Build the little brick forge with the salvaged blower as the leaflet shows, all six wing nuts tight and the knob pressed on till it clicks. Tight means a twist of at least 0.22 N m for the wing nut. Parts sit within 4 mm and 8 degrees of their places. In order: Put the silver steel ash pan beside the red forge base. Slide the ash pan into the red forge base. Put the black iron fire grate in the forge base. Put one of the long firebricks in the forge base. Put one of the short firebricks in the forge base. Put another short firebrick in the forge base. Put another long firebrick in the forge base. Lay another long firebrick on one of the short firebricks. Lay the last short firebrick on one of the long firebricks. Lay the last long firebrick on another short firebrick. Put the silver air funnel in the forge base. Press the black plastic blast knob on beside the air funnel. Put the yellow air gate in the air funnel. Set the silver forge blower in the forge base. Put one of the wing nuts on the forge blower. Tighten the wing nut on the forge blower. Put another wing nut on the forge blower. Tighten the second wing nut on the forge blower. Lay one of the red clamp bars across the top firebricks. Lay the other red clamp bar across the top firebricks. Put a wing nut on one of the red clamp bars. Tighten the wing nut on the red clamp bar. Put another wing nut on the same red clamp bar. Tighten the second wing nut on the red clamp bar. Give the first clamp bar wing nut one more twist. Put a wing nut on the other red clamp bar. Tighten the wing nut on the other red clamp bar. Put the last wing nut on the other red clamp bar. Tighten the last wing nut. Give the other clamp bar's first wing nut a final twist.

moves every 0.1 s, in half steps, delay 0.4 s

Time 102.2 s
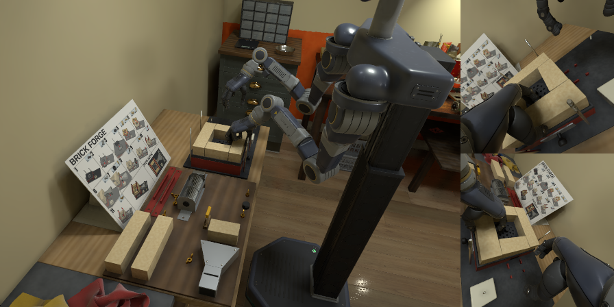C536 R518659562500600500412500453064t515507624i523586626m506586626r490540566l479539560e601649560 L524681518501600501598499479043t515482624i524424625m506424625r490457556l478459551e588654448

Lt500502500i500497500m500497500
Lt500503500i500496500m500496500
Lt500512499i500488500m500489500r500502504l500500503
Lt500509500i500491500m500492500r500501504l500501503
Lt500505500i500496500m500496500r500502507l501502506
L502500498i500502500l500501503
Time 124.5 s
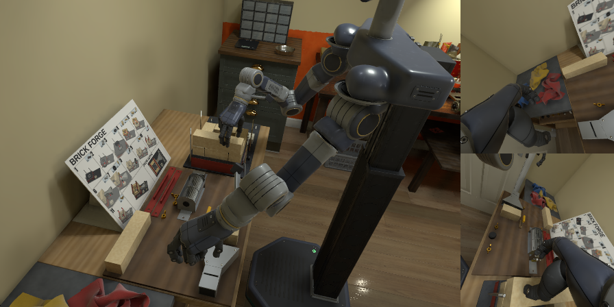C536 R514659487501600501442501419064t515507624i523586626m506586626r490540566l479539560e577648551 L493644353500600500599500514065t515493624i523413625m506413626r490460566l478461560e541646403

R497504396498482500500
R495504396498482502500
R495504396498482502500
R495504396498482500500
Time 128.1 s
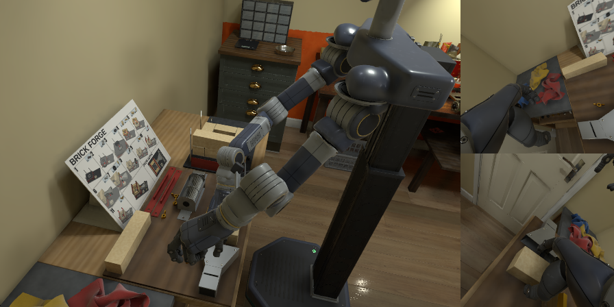C536 R510696413500600500483500401063t516508624i523585626m506586626r490540566l479539560e551635505 L493644353500600500599500514065t515493624i523413625m506413626r490460566l478461560e541646403

Ri500495500m500494500
Rt500504500i500494500m500499500
Rt501509498i499496499m500495498l500500499
Rt502528493i499488497m499487495r500500497l500500498
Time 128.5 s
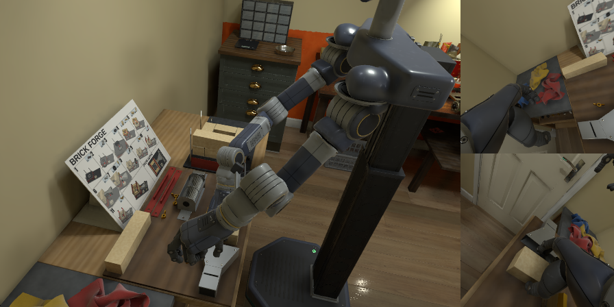C536 R510696413500600500483500401051t515513625i524579626m506579626r490540566l479539560e551635505 L493644353500600500599500514065t515493624i523413625m506413626r490460566l478461560e541646403

Rt504543485i498479495m499479492l500500497
Rt504546483i498477494m499477492r500500497l501500497
Rt504547481i497475493m499476491r500500497
Rr500500497l501501497
Rr500500497
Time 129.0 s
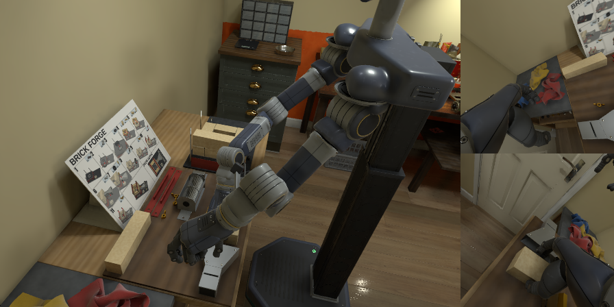C536 R510696413500600500483500401045t515516624i524576625m506576625r490540565l479539559e551635505 L493644353500600500599500514065t515493624i523413625m506413626r490460566l478461560e541646403

Rr500500497l500500498
Rr500501497l500500498
R502492502
R502462502
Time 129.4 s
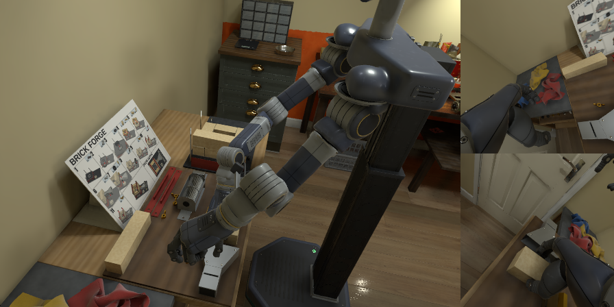C536 R510696413500600500483500401043t515518624i523576625m505576625r490540561l479539556e551635505 L493644353500600500599500514065t515493624i523413625m506413626r490460566l478461560e541646403

R502428502r499501498l500501499
R501404508500504500500e477476520
R499396520500508500500e476476528
R495406544500516500500r500502499l500501499e483488541
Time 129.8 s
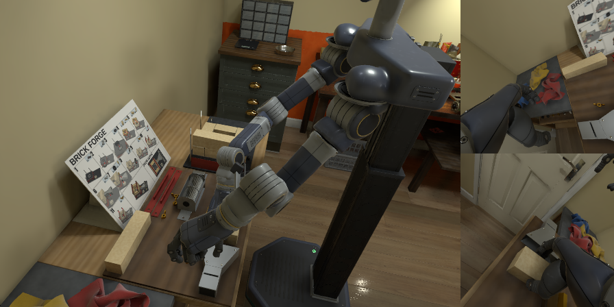C536 R510695413500600500483500401043t515518624i523576625m505576625r491541558l479540553e551635505 L493644353500600500599500514065t515493624i523413625m506413626r490460566l478461560e541646403

R490422567500526500500e494500555
R488444583500532500500e506510562
R486464591500536498500e516518563
R486476595500538498500e522522559
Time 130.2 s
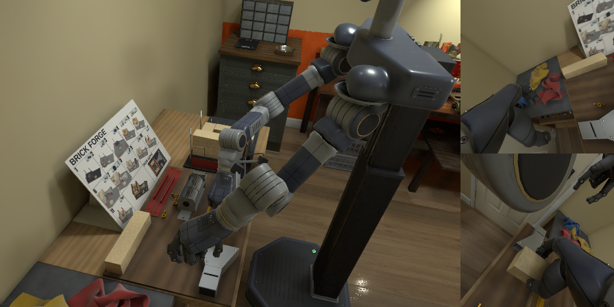C536 R510677414500600500480500402043t515518624i523576625m505576625r490542556l479541552e547632510 L493644353500600500599500514065t515493624i523413625m506413626r490460566l478461560e541645403

R484480595502538500500e526520554
R484480593502538500500e527518548
R486480593500538498500e527518544
R486482595500538498500e527516540
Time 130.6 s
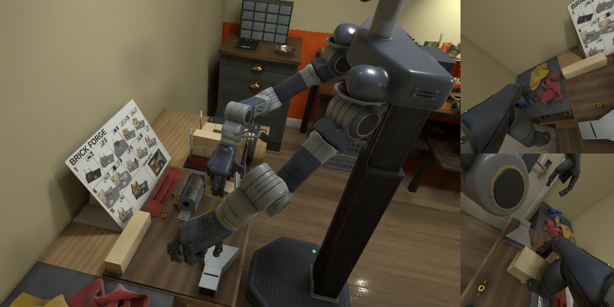C536 R506664431500600499458499409043t515518624i523576625m505576625r490543556l478541551e548634524 L493644353500600500599500514065t515493624i523413625m506413626r490460566l478461560e541645403

R484480595502538500500
R484480595502536500500t503546481
R484480593500536500500
R484480593500538500500
